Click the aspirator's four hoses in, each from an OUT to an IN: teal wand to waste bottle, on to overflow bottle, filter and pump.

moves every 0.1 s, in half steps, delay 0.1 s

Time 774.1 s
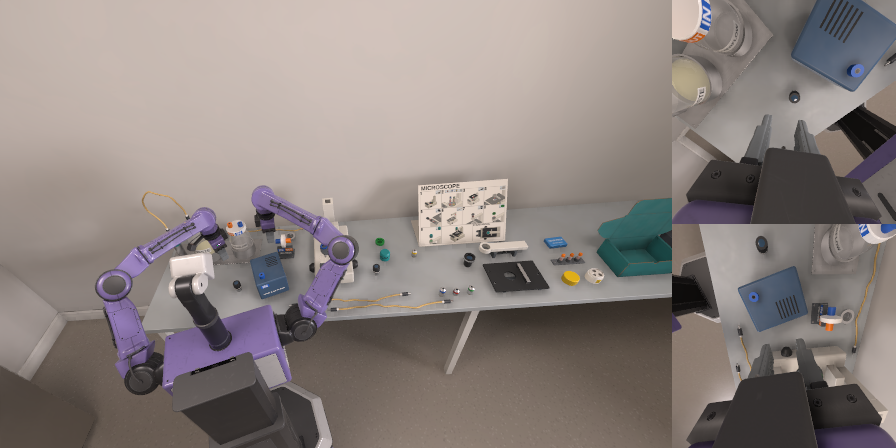C543 R423726475494600508478491597034e495697430 L371741469498600507560506421034e320690399

R564544477496488472500 L548492473482508514500
R538524487 L526496484488504508500
R516510494498498492500 L510498492494502504500
R504502498
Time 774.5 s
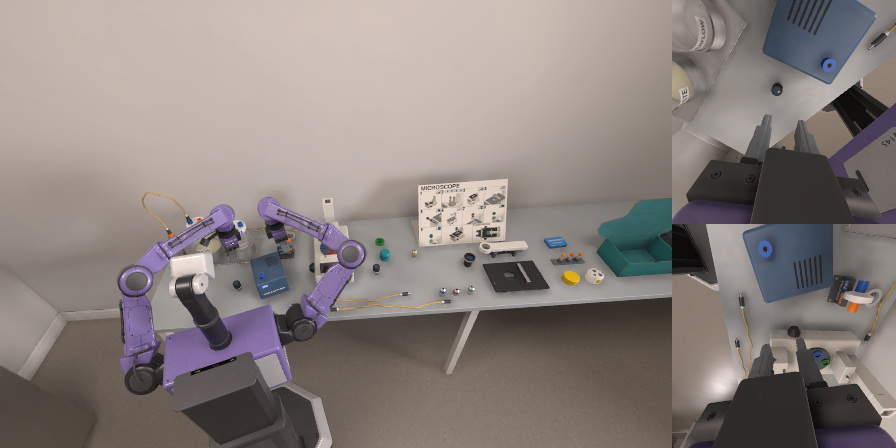C543 R435735471511599506469498595034e501702430 L381739464489599494556502417034e333690402

hold
hold
B500500499
B498500492
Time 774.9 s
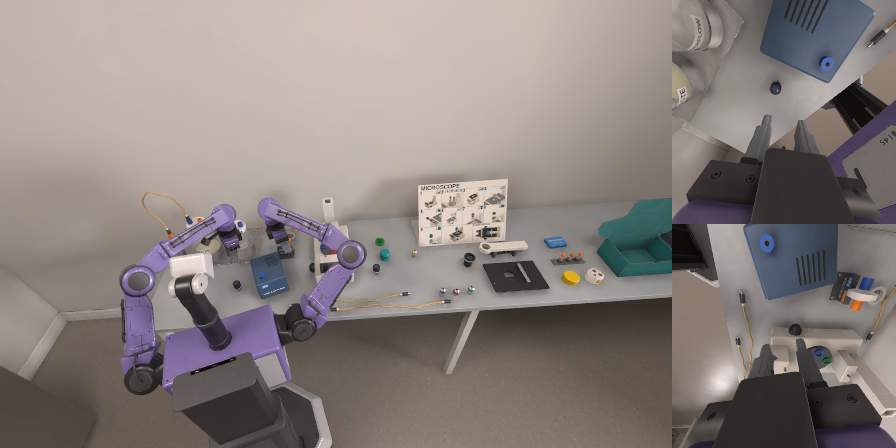C543 R436735471512599505469499595034e501702430 L381739463488599493556501417034e334690402

B495500479
B491500464
R504500496500500500500 B487501451
R506500496 L506498498 B484501440
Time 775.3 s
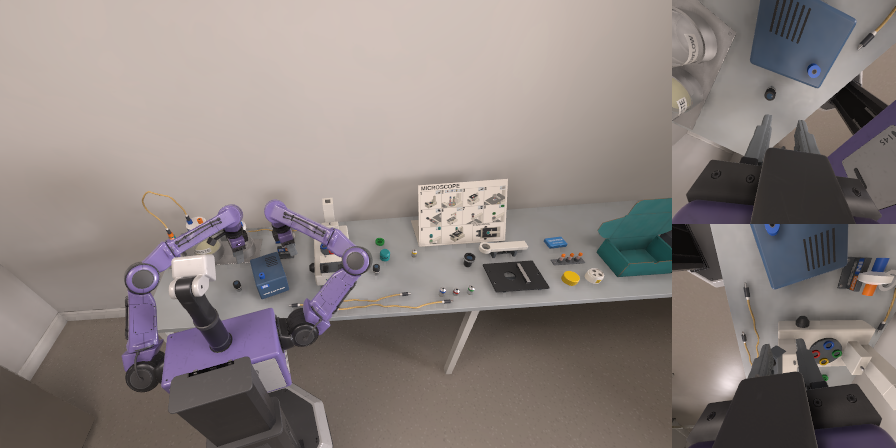C543 R445735466513599504476499597034e505702422 L389739462488599494549501413034e337690404

B482501432
B481501428
B480501426
B481501428
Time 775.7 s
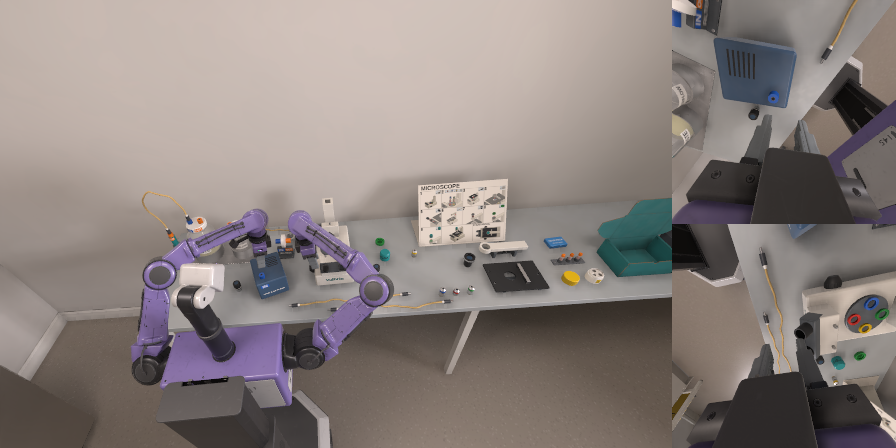C543 R468735447513599502496499600034e518702393 L413739455487599497531501405034e350690408

B482501433
L498500500 B485501441
B487501452
B491500465
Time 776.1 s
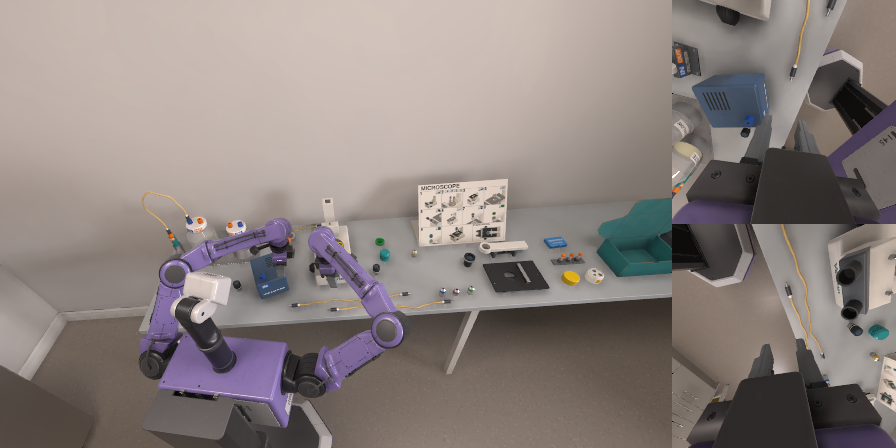C543 R486735425513599499515499599034e524702362 L434739443486599500512501401034e363690410

R498500504 B495500480
R496500504 L496500502
R496500506 L496502504
hold
